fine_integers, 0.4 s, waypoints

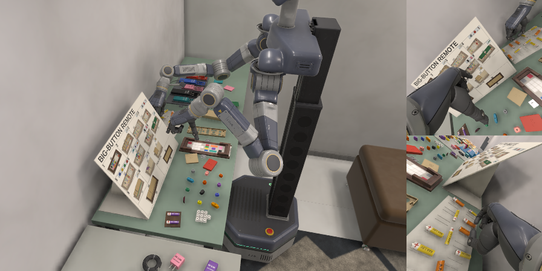R 583 40 43, 2 16 -99, 15 98 16, 6, tips 17 32 107, 18 62 108, 6 43 74, -10 40 66, -21 39 59. L 389 328 203, 1 0 -100, -99 10 -1, 72, tips 15 12 123, 15 -106 124, 6 -44 74, -10 -40 66, -22 -39 60. Base. Camera 164 1177 915, 13 -76 -63, -98 -19 3
58342,4045,4311,2328,31161,2576,576,1749,3197,10673,1785,6199,10771,617,4347,7435,-965,4019,6636,-2148,3906,5944,38946,32834,20333,-20969,23285,-26,7212,1501,1239,12295,1546,-10556,12368,595,-4390,7440,-1033,-3994,6573,-2176,-3865,5954,0,0,0

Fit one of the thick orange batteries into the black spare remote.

58342,4004,2851,2338,31128,2607,663,1731,3186,10693,1744,6208,10808,612,4348,7446,-971,4021,6653,-2130,3907,5948,38910,32772,20365,-20971,23293,-51,7208,1507,1244,12317,1519,-10612,12344,597,-4389,7429,-1041,-4002,6572,-2146,-3865,5935,-8,-2,-3
